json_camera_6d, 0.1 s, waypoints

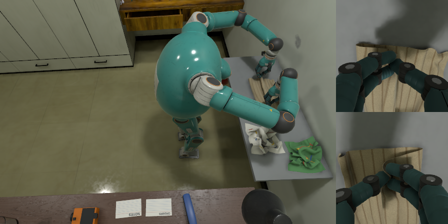R 604 -57 1129, 4 53 85, -100 4 3, 0, tips 0 -12 144, 12 0 146, -12 0 145. L 607 -244 1241, 5 54 84, 100 -5 -3, 0, tips 0 6 145, 12 -3 146, -12 -4 147. Base. Camera 1840, -5 -53 -85
{"right": {"position": [0.604, -0.057, 1.129], "rotation": [0.017, 0.848, -0.530, -0.999, 0.037, 0.027], "gripper": 0.000, "thumb": [0.000, -0.012, 0.144], "index": [0.012, 0.000, 0.146], "middle": [-0.012, 0.000, 0.145]}, "left": {"position": [0.607, -0.244, 1.241], "rotation": [-0.028, -0.838, 0.544, 0.998, -0.050, -0.026], "gripper": 0.000, "thumb": [0.000, 0.006, 0.145], "index": [0.012, -0.003, 0.146], "middle": [-0.012, -0.004, 0.147]}, "base": [0.000, 0.000, 0.000]}

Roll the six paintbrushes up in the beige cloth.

{"right": {"position": [0.610, -0.047, 1.145], "rotation": [0.015, 0.848, -0.530, -0.999, 0.037, 0.031], "gripper": 0.000, "thumb": [0.000, 0.001, 0.138], "index": [0.012, -0.011, 0.140], "middle": [-0.012, -0.009, 0.140]}, "left": {"position": [0.612, -0.232, 1.260], "rotation": [-0.027, -0.839, 0.544, 0.999, -0.046, -0.021], "gripper": 0.001, "thumb": [0.000, -0.011, 0.136], "index": [0.012, 0.008, 0.140], "middle": [-0.012, 0.011, 0.140]}, "base": [0.000, 0.000, 0.000]}
